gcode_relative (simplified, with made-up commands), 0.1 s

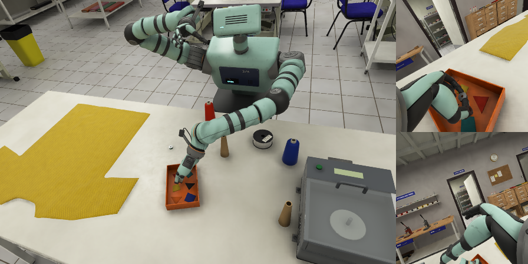R 483 -80 1240, 59 76 -27, 80 -54 26, 81, tips 13 -10 103, 18 89 104, 3 90 105. L 729 -100 833, -2 -37 -93, -100 5 0, 6, tips 15 -25 90, 15 -51 92, 5 -37 56. Camera 1198 223 1563, -67 -31 -68, -33 94 -11

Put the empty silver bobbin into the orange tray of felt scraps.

T2 G91 G1 X0.3 Y-0.5 Z-4.8 A0.0 B0.0 C0.0 S3.6
